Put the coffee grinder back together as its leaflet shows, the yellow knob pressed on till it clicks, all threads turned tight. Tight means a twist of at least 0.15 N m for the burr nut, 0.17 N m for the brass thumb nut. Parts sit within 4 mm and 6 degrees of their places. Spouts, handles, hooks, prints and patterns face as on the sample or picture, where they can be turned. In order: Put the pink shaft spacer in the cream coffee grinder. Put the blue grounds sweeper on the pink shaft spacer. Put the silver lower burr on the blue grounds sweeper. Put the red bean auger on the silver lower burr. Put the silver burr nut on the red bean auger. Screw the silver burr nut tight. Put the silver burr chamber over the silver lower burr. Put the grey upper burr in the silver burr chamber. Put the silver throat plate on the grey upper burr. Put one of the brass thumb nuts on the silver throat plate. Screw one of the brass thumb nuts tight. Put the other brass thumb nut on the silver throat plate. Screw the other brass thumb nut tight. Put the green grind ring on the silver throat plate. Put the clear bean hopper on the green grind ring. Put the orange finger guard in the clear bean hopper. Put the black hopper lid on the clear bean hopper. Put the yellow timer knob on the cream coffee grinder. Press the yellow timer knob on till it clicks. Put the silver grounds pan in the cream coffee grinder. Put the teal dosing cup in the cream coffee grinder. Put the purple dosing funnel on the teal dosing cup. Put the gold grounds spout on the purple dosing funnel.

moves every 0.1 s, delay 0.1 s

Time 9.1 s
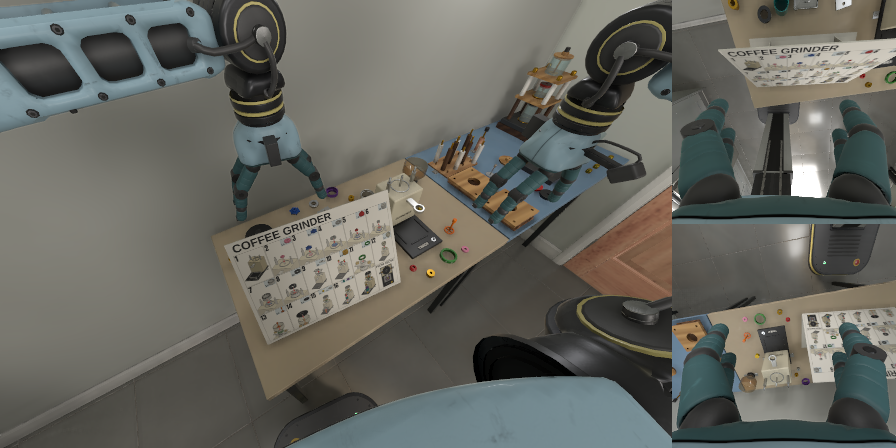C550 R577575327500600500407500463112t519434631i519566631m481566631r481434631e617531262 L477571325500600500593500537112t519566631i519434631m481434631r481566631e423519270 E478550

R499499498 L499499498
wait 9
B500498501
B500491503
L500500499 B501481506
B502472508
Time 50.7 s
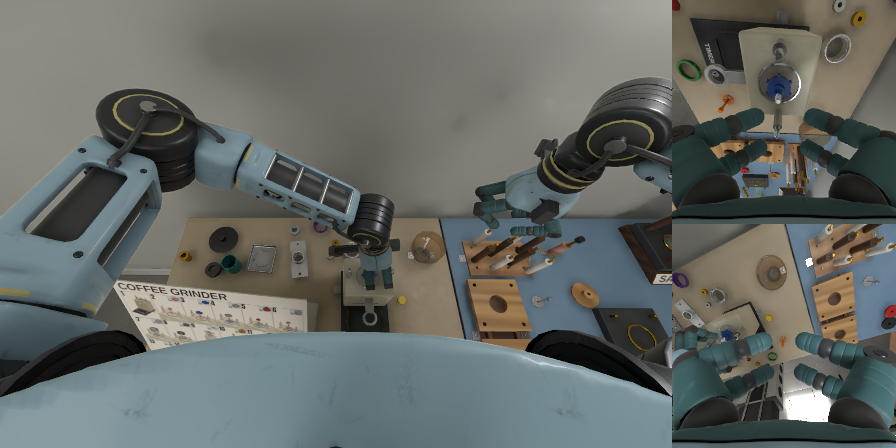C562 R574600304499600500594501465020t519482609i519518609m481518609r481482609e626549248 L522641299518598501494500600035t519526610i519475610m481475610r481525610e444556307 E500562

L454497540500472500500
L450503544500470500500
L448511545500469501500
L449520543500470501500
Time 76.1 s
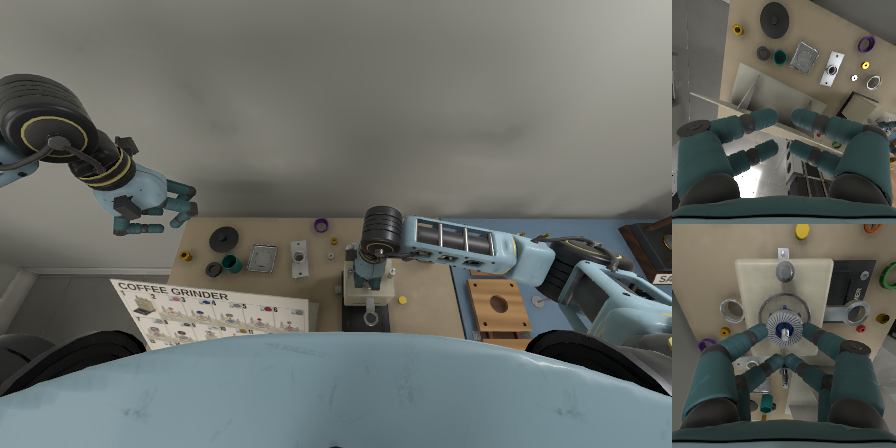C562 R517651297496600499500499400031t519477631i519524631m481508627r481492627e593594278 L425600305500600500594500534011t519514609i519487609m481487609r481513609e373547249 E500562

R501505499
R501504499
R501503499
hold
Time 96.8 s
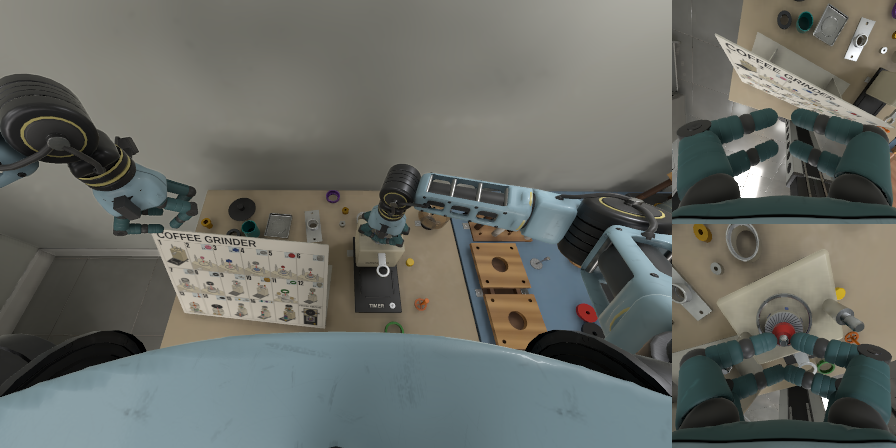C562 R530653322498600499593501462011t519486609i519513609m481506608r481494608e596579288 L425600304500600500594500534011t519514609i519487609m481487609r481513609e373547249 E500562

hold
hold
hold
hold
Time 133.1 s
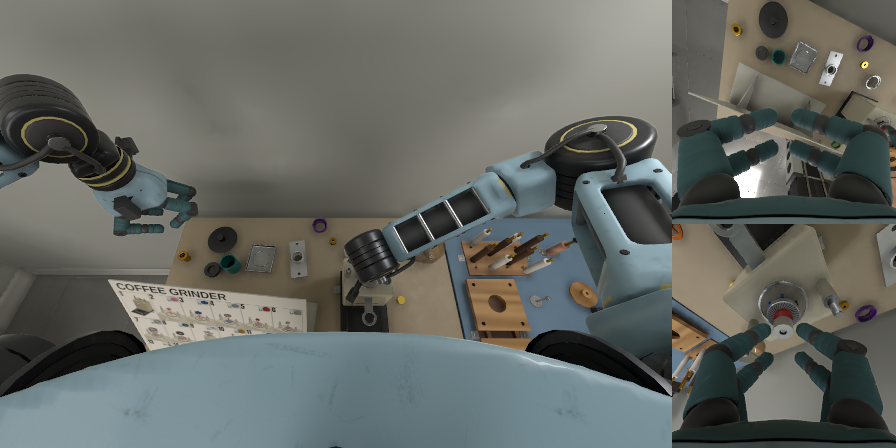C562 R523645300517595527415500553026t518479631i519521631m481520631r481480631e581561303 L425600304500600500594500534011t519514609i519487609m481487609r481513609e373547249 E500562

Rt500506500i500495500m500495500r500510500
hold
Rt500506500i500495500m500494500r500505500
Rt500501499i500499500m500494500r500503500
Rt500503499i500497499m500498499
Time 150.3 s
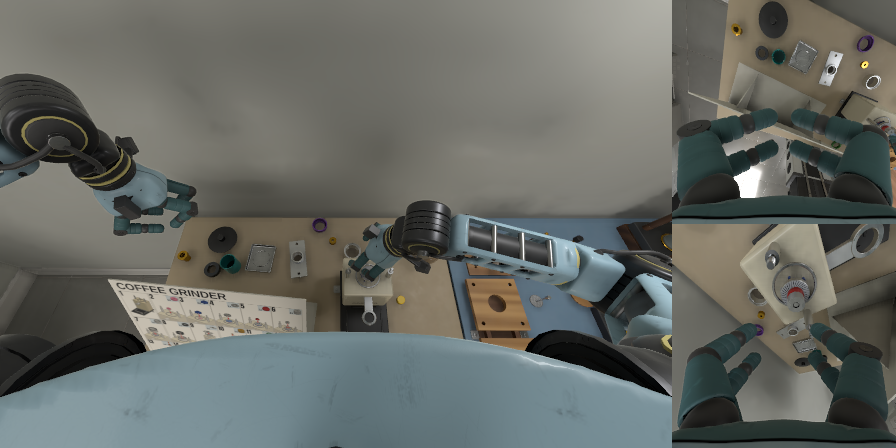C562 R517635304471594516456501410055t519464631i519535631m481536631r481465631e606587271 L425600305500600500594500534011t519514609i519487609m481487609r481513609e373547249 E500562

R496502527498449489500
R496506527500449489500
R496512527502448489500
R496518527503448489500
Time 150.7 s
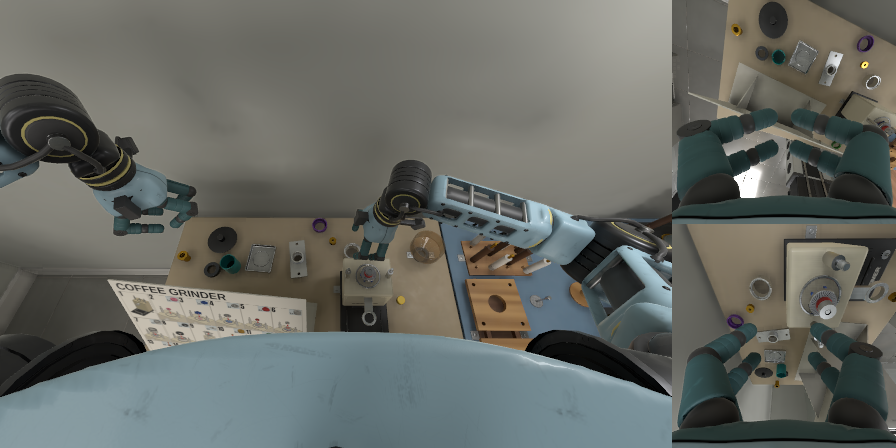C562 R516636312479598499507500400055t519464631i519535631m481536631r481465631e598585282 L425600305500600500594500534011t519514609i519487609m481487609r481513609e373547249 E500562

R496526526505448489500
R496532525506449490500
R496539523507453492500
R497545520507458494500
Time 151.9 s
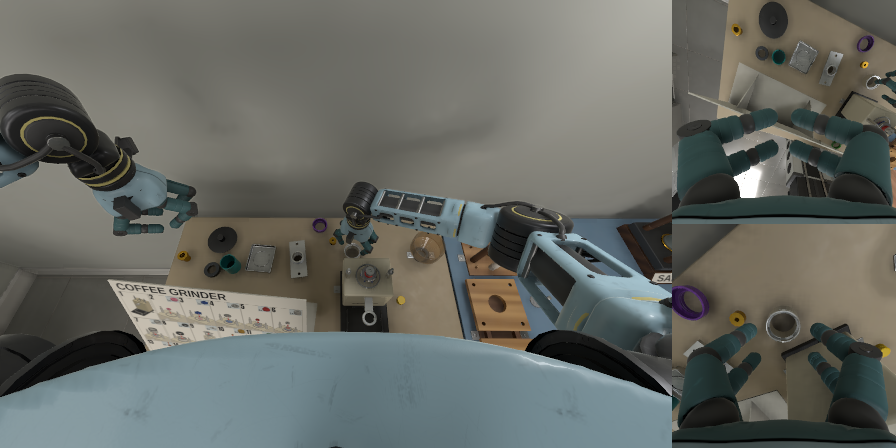C562 R514674327500600499587499451055t519464631i519535631m481536631r481465631e575591291 L425600304500600500594500534011t519514609i519487609m481487609r481513609e373547249 E500562

hold
hold
hold
hold
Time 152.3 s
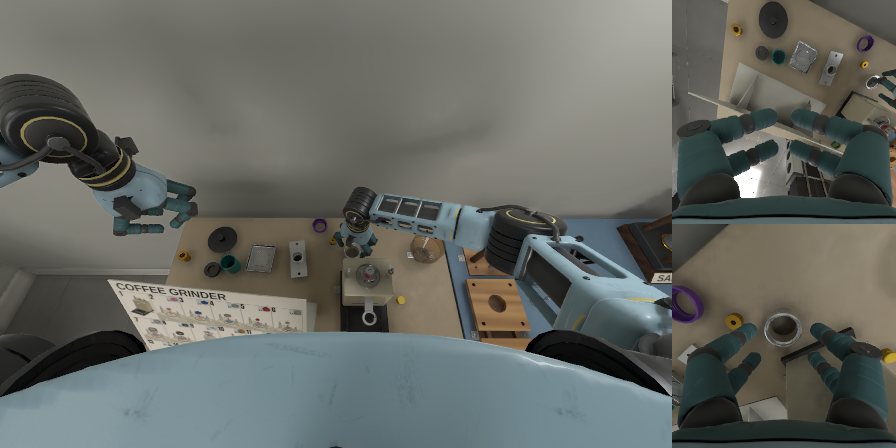C562 R514677327500600500587500451055t519464631i519535631m481536631r481465631e574591290 L425600304500600500594500534011t519514609i519487609m481487609r481513609e373547249 E500562

hold
R501503499
R500508498500501500500
R499515497
R498521497500502501500
R499523497
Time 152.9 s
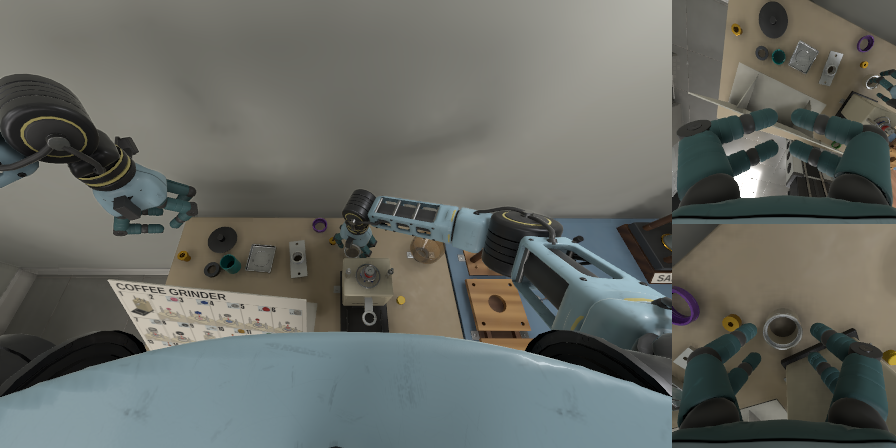C562 R514680326501600500587499451055t519464631i519535631m481536631r481465631e573592290 L425600304500600500594500534011t519514609i519487609m481487609r481513609e373547249 E500562

R499523497
R500520498
R500517499
R501512499
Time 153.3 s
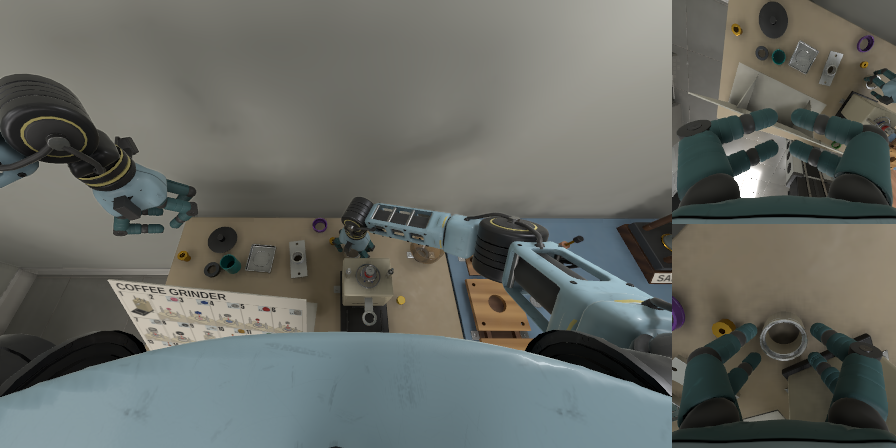C562 R513687326500600500586500450055t519464631i519535631m481536631r481465631e570595288 L425600304500600500594500534011t519514609i519487609m481487609r481513609e373547249 E500562

R501508499
hold
hold
R501500499
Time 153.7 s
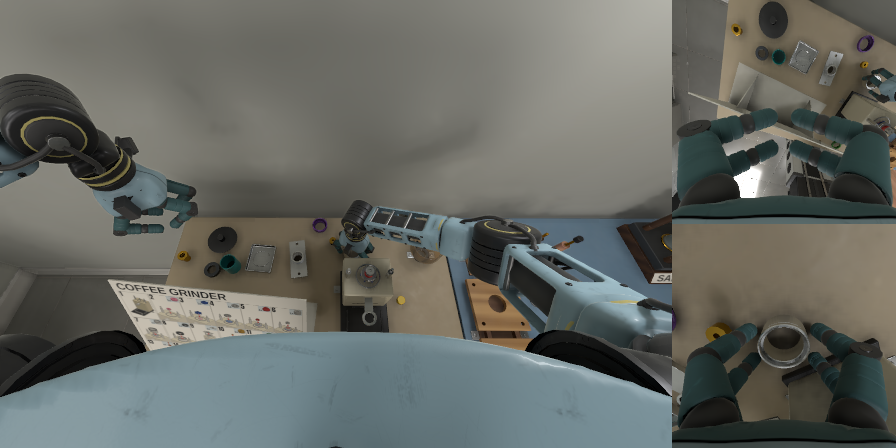C562 R514689326500600500586500450055t519464631i519535631m481536631r481465631e568596288 L425600304500600500594500534011t519514609i519487609m481487609r481513609e373547249 E500562

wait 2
Rt500512500i500488500m500488500r500512500
hold
Rt500510500i500489500m500489500r500511500
Rt500501499i500496498m500497499r500503499
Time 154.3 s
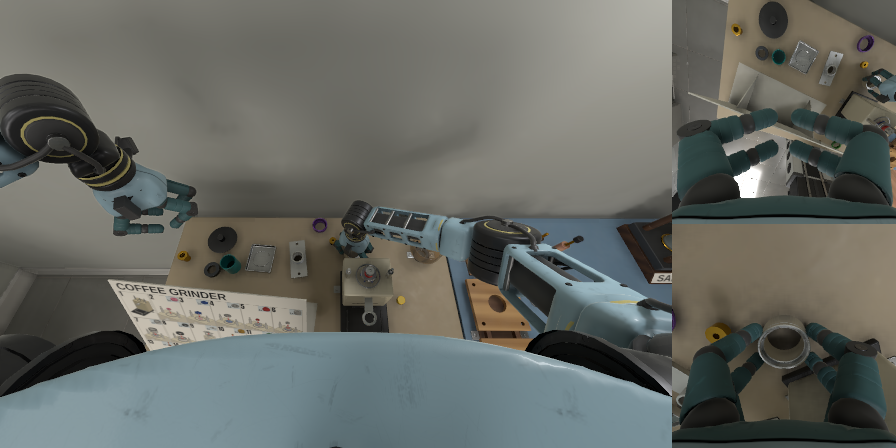C562 R514690326500600500586500450042t519472631i519529632m481529631r481472631e568596288 L425600304500600500594500534011t519514609i519487609m481487609r481513609e373547249 E500562

Rt500505498i500488496m500489497r500510497
Rt500507498i500487496m500488497r500511497
R501498499t500508498i500486497m500487497r500513497
R501497499t499509498i500485496m500486496r500515496
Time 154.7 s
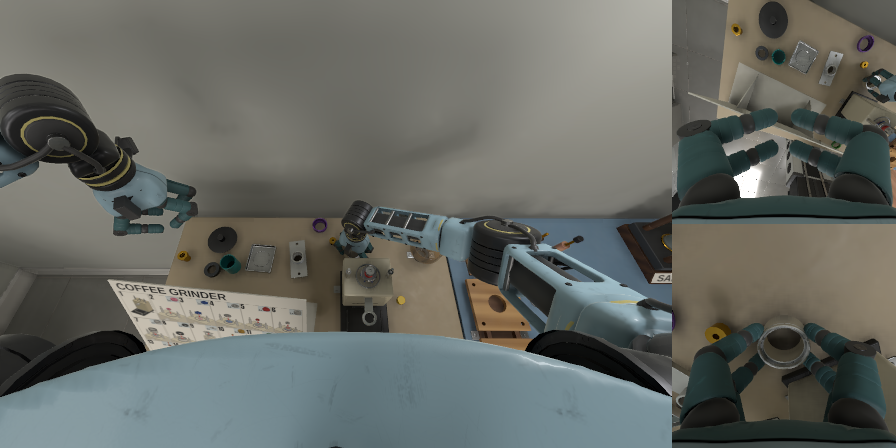C562 R514690326500600500586500450040t519472631i519528631m481528631r481472631e568596288 L425600304500600500594500534011t519514609i519487609m481487609r481513609e373547249 E500562

R501491499t499510497i500483495m500484495r500517495
R500483499
R500470499
R501457499t500510498
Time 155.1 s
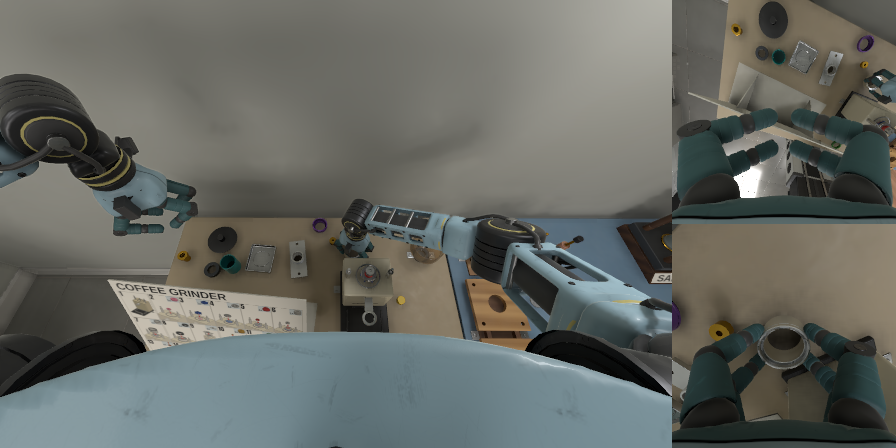C562 R514687326500600500586500450039t519473630i519527630m481527630r481473631e569595288 L425600304500600500594500534011t519514609i519487609m481487609r481513609e373547249 E500562

R502444499
R502433498
R502427495500501500500
R503423491500503500500
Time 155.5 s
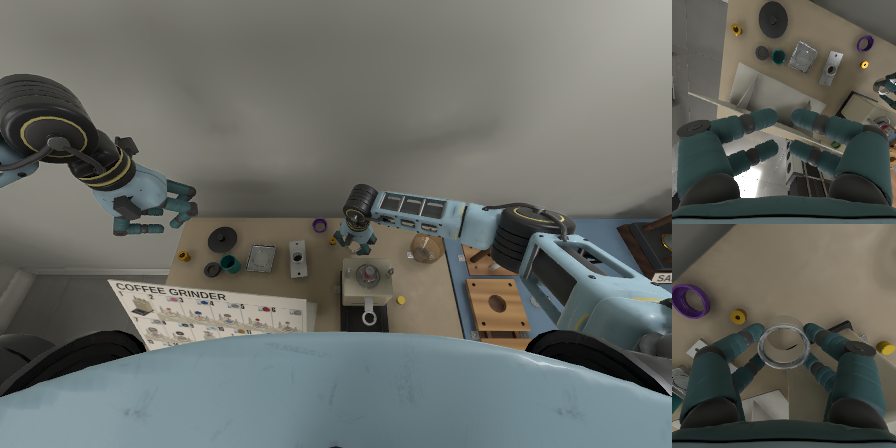C562 R514667326499600501586501449039t519473630i519527630m481527630r481473631e579588291 L425600304500600500594500534011t519514609i519487609m481487609r481513609e373547249 E500562

R505424483499506500500
R508427475499509500500
R511434464499513500500
R514444453499517499500
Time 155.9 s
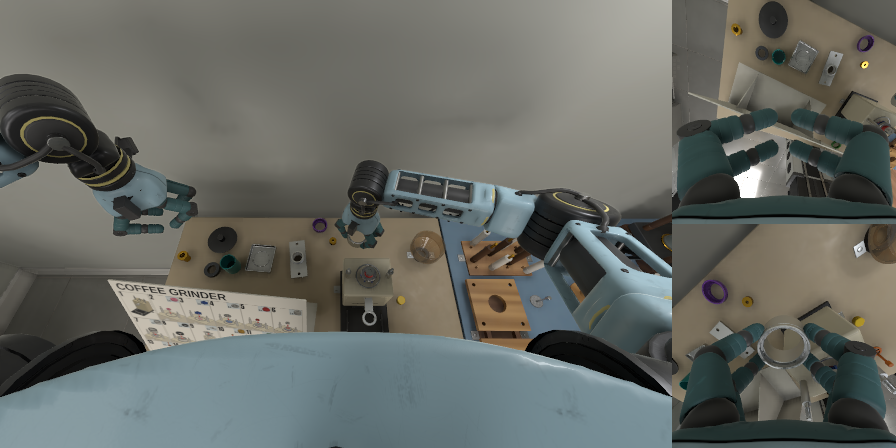C562 R515647321499600501583501444039t519473630i519527630m481527630r481473631e585583292 L425600304500600500594500534011t519514609i519487609m481487609r481513609e373547248 E500562

R516456446499520499500
R516470443499522499500
R514482449499520500500
R511491459499516500500
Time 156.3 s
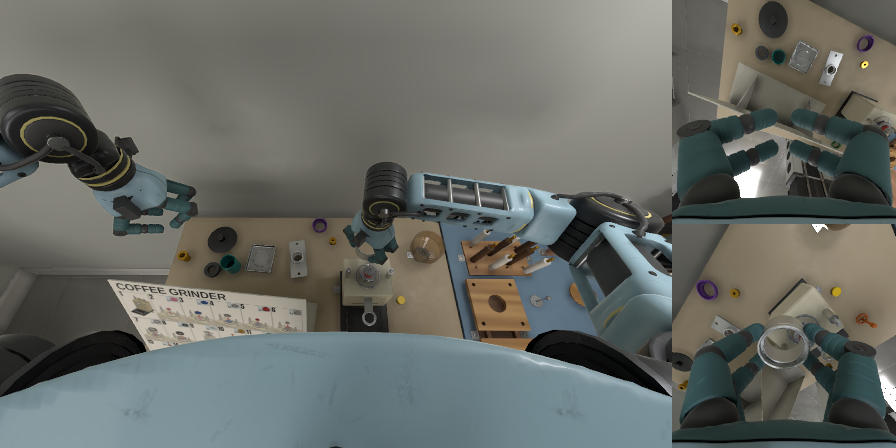C562 R519634305499600501570501428039t519473630i519527630m481527630r481473631e593580289 L425600304500600500594500534011t519514609i519487609m481487609r481513609e373547249 E500562

R508497472499510500500
R505499484499506500500
hold
R501500496
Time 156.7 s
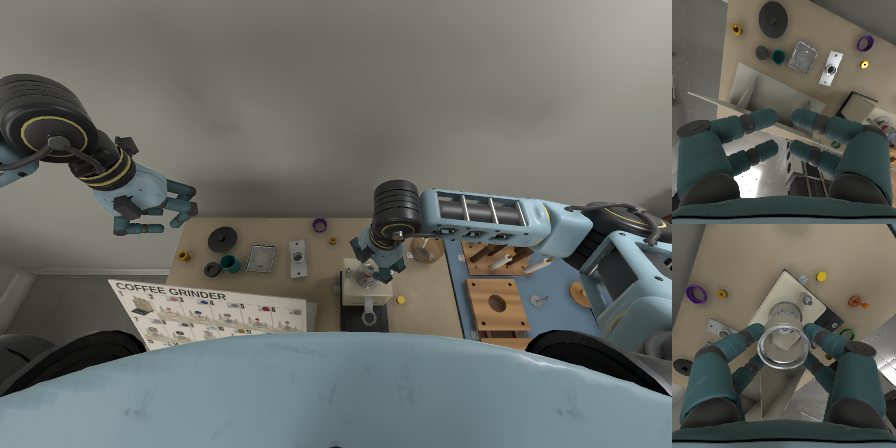C562 R521633297499600501561501421039t519473630i519527630m481527630r481473631e597581286 L425600305500600500594500534011t519514609i519487609m481487609r481513609e373547249 E500562

hold
hold
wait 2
R500502499
R500506499
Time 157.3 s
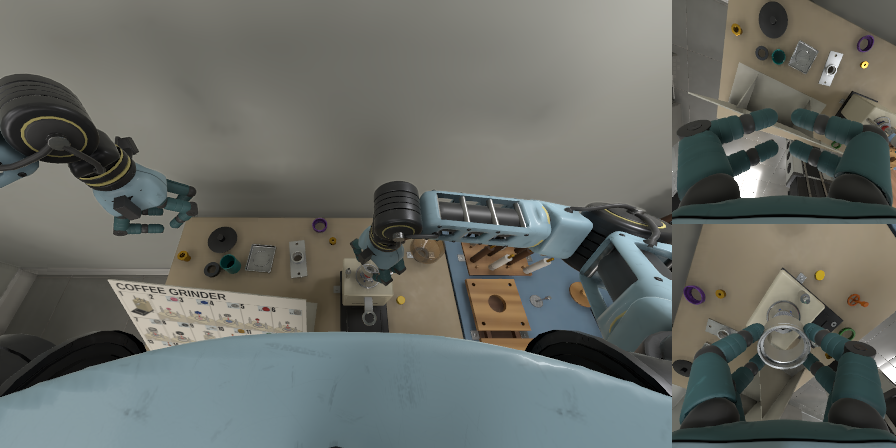C562 R521633297499600500561501420039t519473630i519527630m481527630r481473631e597581286 L425600305500600500594500534011t519514609i519487609m481487609r481513609e373547249 E500562

R499512498
R499517498500499501500
R499522498
R500525498
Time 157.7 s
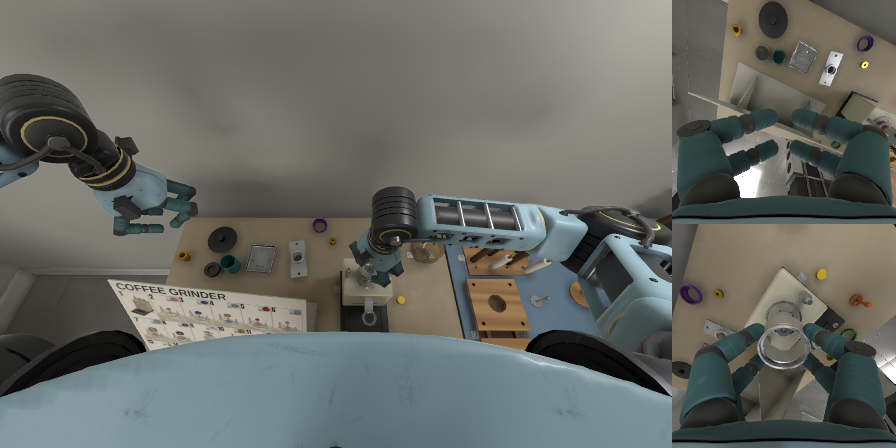C562 R521637296499600500561501421039t519473630i519527630m481527630r481473631e597582285 L425600305500600500594500534011t519514609i519487609m481487609r481513609e373547249 E500562

R500526498
R500523498500500500500
R500519499
R501514499
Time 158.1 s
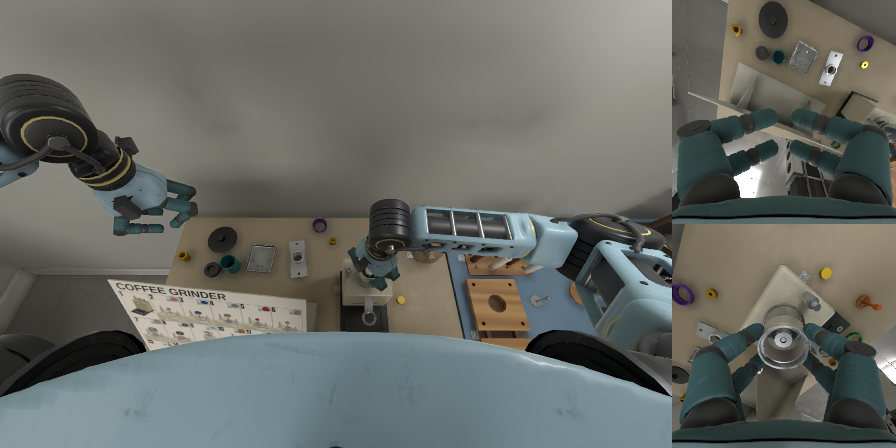C562 R520644296499600500561500421039t519473630i519527630m481527630r481473631e596585284 L425600305500600500594500534011t519514609i519487609m481487609r481513609e373547249 E500562

R501509499
R501505499
hold
hold
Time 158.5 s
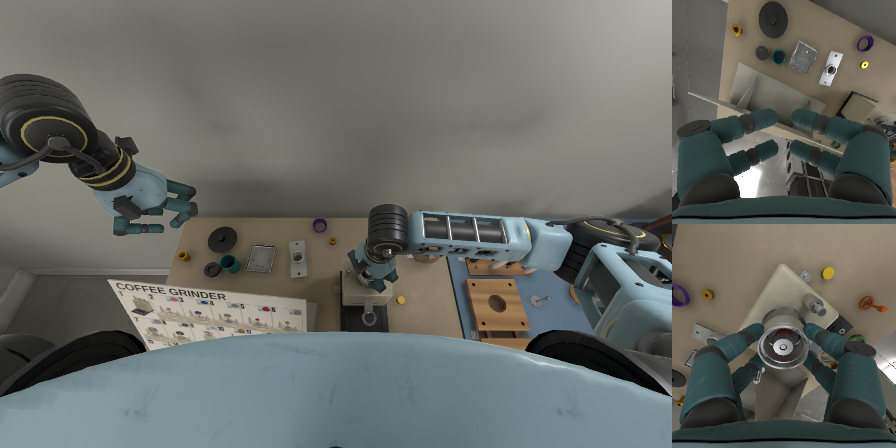C562 R520648296499600500561500421039t519473630i519527630m481527630r481473631e596586283 L425600305500600500594500534011t519514609i519487609m481487609r481513609e373547249 E500562

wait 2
R501502499
R501504499
R501508499
R501510499
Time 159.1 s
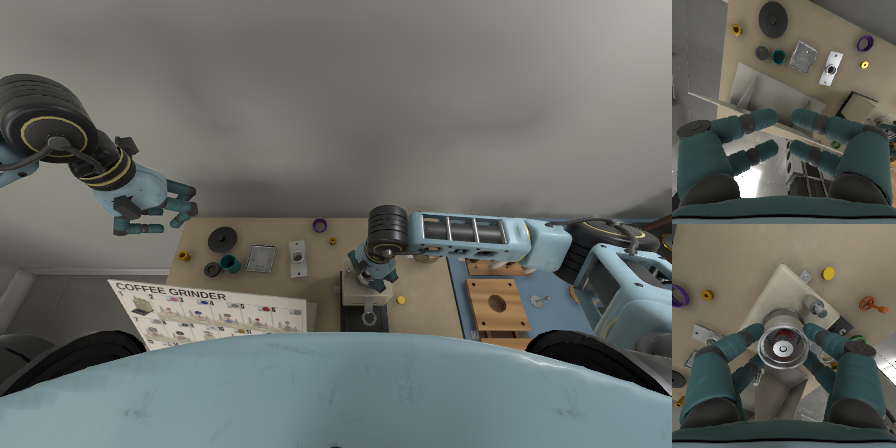C562 R521648296499600500561500421039t519473630i519527630m481527630r481473631e596586283 L425600305500600500594500534011t519514609i519487609m481487609r481513609e373547249 E500562

R500510499
R500509499
R501507499
R501504499
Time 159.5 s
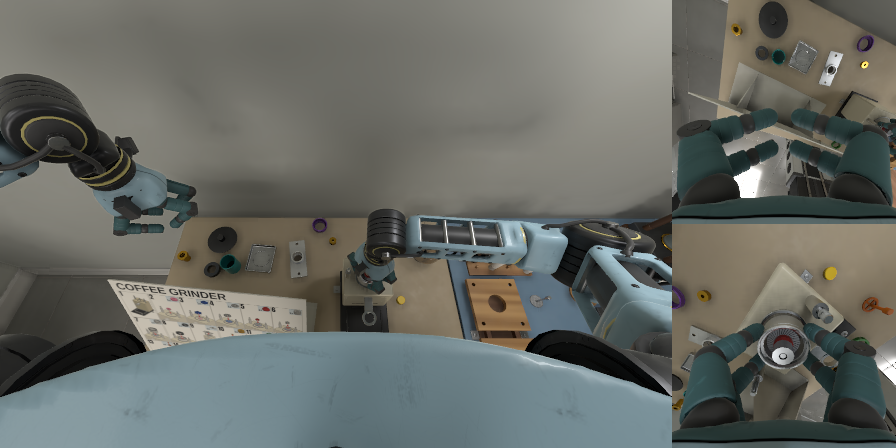C562 R520651296499600500561500421039t519473630i519527630m481527630r481473631e596587282 L425600305500600500594500534011t519514609i519487609m481487609r481513609e373547249 E500562

hold
hold
hold
Lt500502503i500498503m500498503r500502503
Lt500512514i500488514m500487514r500512514
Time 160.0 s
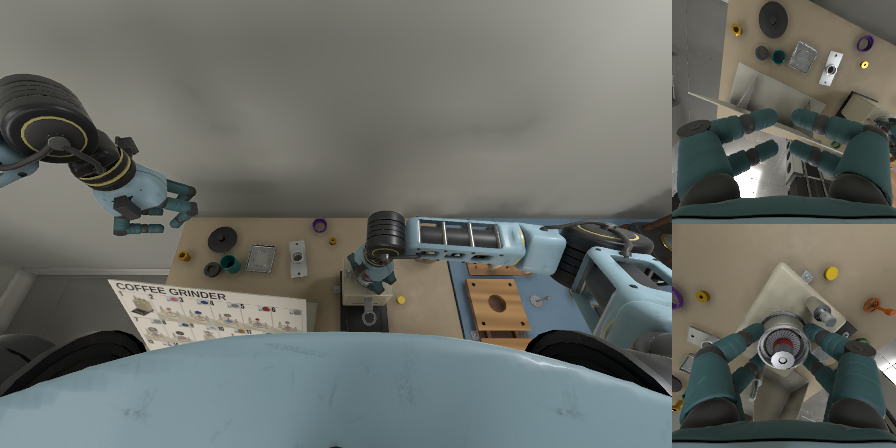C562 R520653296499600500561501421039t519473630i519527630m481527630r481473631e596588282 L425600305500600500594500534012t519514610i519486610m481486610r481514609e373547249 E500562

Lt500529521i500468522m500468522r500532522
Lt500541517i500456518m500456518r500544518
Lt500536508i500461509m500461509r500539509
Li500478502m500478502r500522502
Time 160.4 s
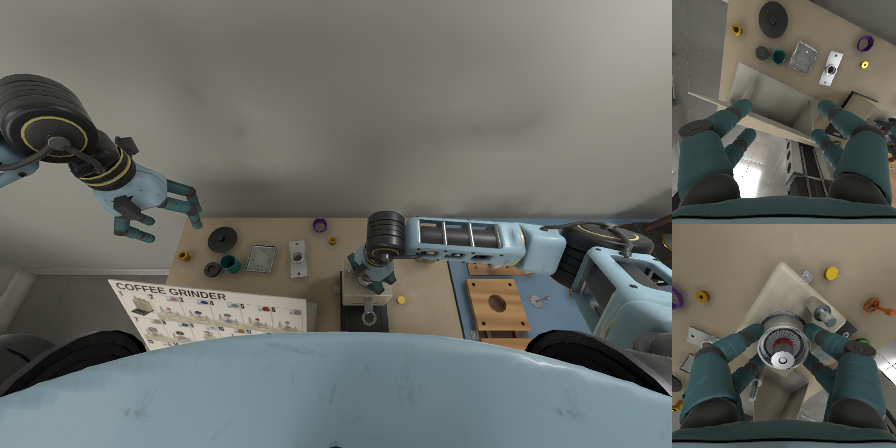C562 R520653296499600500561501421039t519473630i519527630m481527630r481473631e596588282 L425600305500600500594500534082t519550632i519452632m481452632r481548632e373547249 E500562

Li500489499m500490499r500510499
Lt500504499i500495499m500495499r500505499
Lt500503499
R501500499t500505499i500492498m500492498r500509498 L500502499500499500500t500490500i500511500m500511500r500489500
Rt499500500i500501500m500501500r500499500 L497505500500496500500t500489500i500511500m500512500r500488500
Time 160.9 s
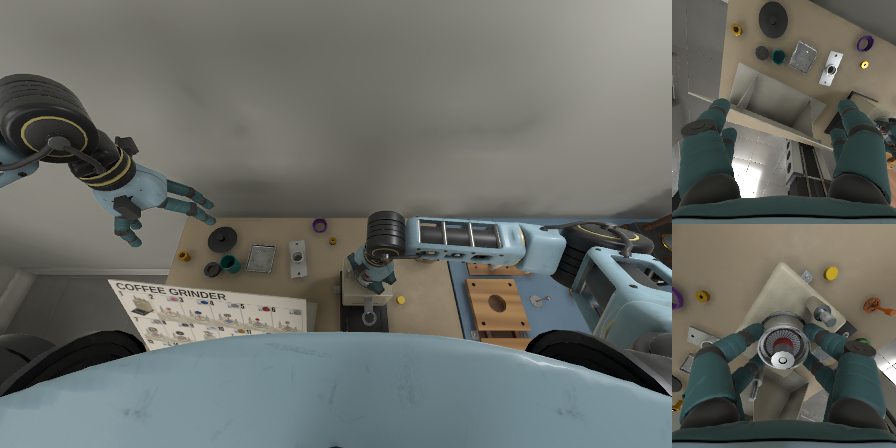C562 R520653296499600500561501421039t519473630i519527630m481527630r481473631e596588282 L425600305500600500594500534112t519565631i519435631m481435631r481565631e373547249 E500562

Rt500498500i500502500m500502500r500498500 L493513501500491500500t500490499i500510499m500511499r500489499
Rt500496500i500504500m500504500r500496500 L487523503500485500500t500490499i500510499m500510499r500490499
R500498499t500495500i500505500m500505500r500494500 L481534504500479500500t500489500i500511500m500511500r500489500
R500493499t500494500i500506500m500506500r500494500 L476543505500474500500t500488500i500512500m500512500r500488500
